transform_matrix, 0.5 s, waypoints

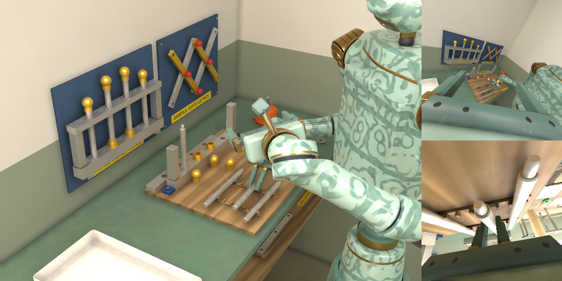R 306 -296 51, 50 47 -73, -70 71 -2, 18. L 483 203 565, -4 -98 -19, -98 0 20, 110. Base. Camera 806 1083 1057, -21 -84 -49, -97 25 0
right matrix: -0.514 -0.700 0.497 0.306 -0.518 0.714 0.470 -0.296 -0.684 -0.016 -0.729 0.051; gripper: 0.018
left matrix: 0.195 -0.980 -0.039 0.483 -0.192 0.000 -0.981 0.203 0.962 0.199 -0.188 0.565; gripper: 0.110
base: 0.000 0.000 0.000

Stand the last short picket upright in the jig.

right matrix: -0.311 -0.887 0.342 0.299 -0.894 0.395 0.211 -0.381 -0.322 -0.241 -0.916 0.135; gripper: 0.000
left matrix: 0.195 -0.980 -0.038 0.483 -0.192 0.000 -0.981 0.203 0.962 0.199 -0.189 0.565
